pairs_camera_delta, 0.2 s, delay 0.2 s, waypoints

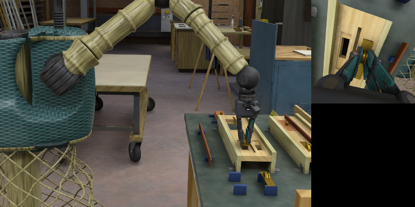R 343 129 1638, 0 97 24, -100 0 2, 13. Base. Camera 619, 2 -97 -24

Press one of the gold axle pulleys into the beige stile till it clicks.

position x=+2 y=+23 z=+4 rotation rx=-0.2 ry=+0.0 rz=-0.6 grip=-13 | base forward=+0 left=+0 turn_left=+0.0
